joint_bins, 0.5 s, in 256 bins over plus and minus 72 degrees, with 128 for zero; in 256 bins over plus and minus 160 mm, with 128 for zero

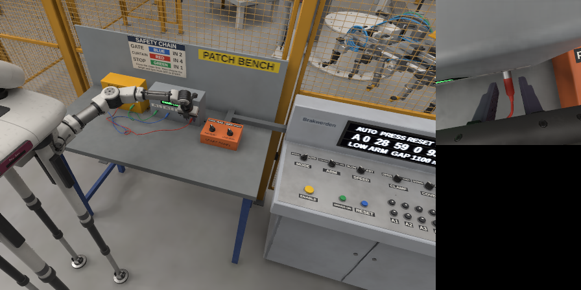R joints 14 100 97 61 -80 -84 -78, 786 -458 973, 38 2 -92, 2 -100 -1, 34. Torso joints 641. Base. Camera -384 -934 1994, 69 18 -70, 29 -96 4

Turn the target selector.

114 134 118 142 112 113 100 78 128 128 128 128
